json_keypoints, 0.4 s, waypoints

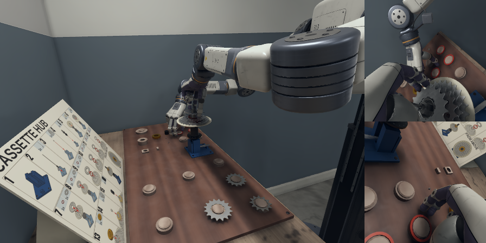R 630 -150 849, 0 1 -100, 42 91 1, 54, tips 15 12 124, 24 81 126, 7 82 126, -10 40 66, -22 39 60. L 535 11 1003, 14 0 -99, -34 94 -5, 70, tips 15 -3 125, 24 -87 126, 6 -89 125, -11 -42 56, -22 -42 51. Base. Camera 488 693 1210, 13 -93 -34, -99 -13 -5
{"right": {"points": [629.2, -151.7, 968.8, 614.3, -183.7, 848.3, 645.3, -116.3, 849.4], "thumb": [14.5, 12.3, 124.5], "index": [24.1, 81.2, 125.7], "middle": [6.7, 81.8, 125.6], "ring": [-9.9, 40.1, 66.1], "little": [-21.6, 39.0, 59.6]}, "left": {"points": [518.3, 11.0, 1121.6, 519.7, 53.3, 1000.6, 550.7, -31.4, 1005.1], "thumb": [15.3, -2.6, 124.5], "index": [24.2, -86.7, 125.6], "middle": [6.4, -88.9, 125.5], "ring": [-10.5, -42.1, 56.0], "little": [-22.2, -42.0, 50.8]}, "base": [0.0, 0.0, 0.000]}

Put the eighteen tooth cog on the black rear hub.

{"right": {"points": [629.2, -151.7, 968.8, 614.2, -183.8, 848.3, 645.3, -116.3, 849.4], "thumb": [14.5, 12.6, 124.5], "middle": [6.7, 82.5, 125.6], "ring": [-9.9, 40.1, 66.2], "little": [-21.3, 39.0, 59.6]}, "left": {"points": [523.0, 12.7, 1120.0, 524.8, 47.5, 999.2, 550.8, -23.2, 1002.7], "thumb": [15.0, -10.8, 125.4], "index": [23.1, -81.6, 125.8], "middle": [6.5, -84.9, 125.1], "ring": [-10.3, -41.9, 56.2], "little": [-21.7, -41.6, 51.1]}, "base": [0.0, -0.1, 0.000]}
